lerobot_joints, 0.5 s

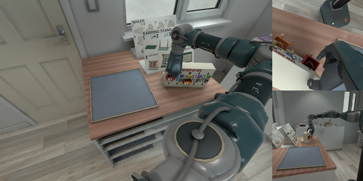R joints 72 106 -78 90 -84 87 37, 297 -636 977, 34 -45 -83, -50 66 -56, 34, tips 15 13 124, 15 80 125, 6 43 74, -10 40 66, -21 39 59. Torso joints 701. Base. Head -50 48. Camera 102 -67 1421, 43 -51 -74, -77 -64 0
{"j1.pos": 72.3, "j2.pos": 105.5, "j3.pos": -78.1, "j4.pos": 89.7, "j5.pos": -83.9, "j6.pos": 87.0, "j7.pos": 37.0, "grip.pos": 35, "thumb_x.pos": 15.2, "thumb_y.pos": 13.4, "thumb_z.pos": 124.3, "index_x.pos": 15.2, "index_y.pos": 80.4, "index_z.pos": 125.3, "middle_x.pos": 6.1, "middle_y.pos": 43.5, "middle_z.pos": 74.0, "ring_x.pos": -10.4, "ring_y.pos": 40.1, "ring_z.pos": 65.9, "little_x.pos": -21.1, "little_y.pos": 39.2, "little_z.pos": 59.2, "t1.pos": 701.0, "forward.pos": 0.0, "left.pos": 0.0, "turn_left.pos": 0.0, "pan.pos": -50.0, "tilt.pos": 47.7}

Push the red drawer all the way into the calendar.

{"j1.pos": 74.6, "j2.pos": 106.7, "j3.pos": -82.1, "j4.pos": 92.3, "j5.pos": -85.9, "j6.pos": 83.0, "j7.pos": 38.2, "grip.pos": 40, "thumb_x.pos": 15.2, "thumb_y.pos": 10.3, "thumb_z.pos": 124.3, "index_x.pos": 15.3, "index_y.pos": 83.3, "index_z.pos": 125.3, "middle_x.pos": 6.1, "middle_y.pos": 44.1, "middle_z.pos": 74.0, "ring_x.pos": -10.6, "ring_y.pos": 40.2, "ring_z.pos": 66.1, "little_x.pos": -20.6, "little_y.pos": 39.2, "little_z.pos": 59.2, "t1.pos": 701.8, "forward.pos": 0.1, "left.pos": -0.1, "turn_left.pos": 0.0, "pan.pos": -49.9, "tilt.pos": 47.7}
